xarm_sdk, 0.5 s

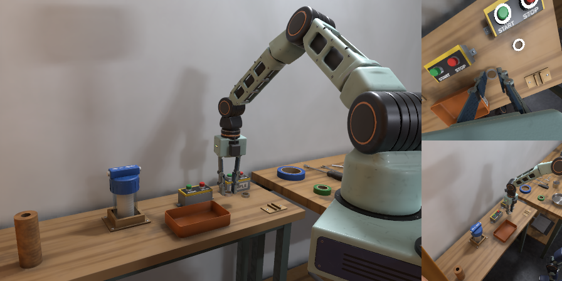R 518 -301 64, 1 0 -100, -61 -80 0, 31. Camera -29 647 505, 53 -81 -24, -83 -56 3
arm.set_servo_cartesian([518.5, -301.4, 63.6, 180.0, -0.4, -37.3])
arm.set_gripper_position(188)

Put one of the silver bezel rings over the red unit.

arm.set_servo_cartesian([590.8, -282.4, 116.7, 180.0, -0.3, -25.5])
arm.set_gripper_position(132)
